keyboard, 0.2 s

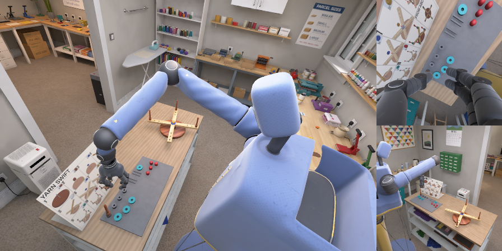R -271 871 482, 2 100 0, 99 -2 15, 28, tips 0 -26 176, 15 25 178, -15 24 178. Base. Camera 1093, 8 65 76, 99 -13 0

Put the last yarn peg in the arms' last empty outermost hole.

> a22 f10 s33 e1 j1
